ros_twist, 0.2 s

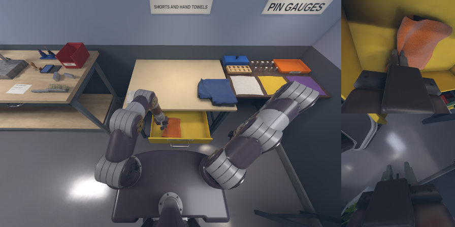R 263 -419 806, -2 0 -100, 83 -55 -2, 35. L 438 45 703, -3 -22 -97, -1 -97 22, 8. Base. Head 0 58. Camera 12 -2 1592, 53 0 -85, 0 -100 0

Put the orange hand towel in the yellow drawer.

right_twist: {linear: {x: 0.000, y: 0.000, z: 0.000}, angular: {x: 0.00, y: 0.00, z: 0.00}}
right_gripper: {position: 0.035}
left_twist: {linear: {x: 0.004, y: 0.040, z: 0.000}, angular: {x: 0.14, y: 0.03, z: 0.00}}
left_gripper: {position: 0.004}
cmd_vel: {linear: {x: 0.000, y: 0.000}, angular: {z: 0.00}}
head: {pan: 0.00, tilt: 0.00}
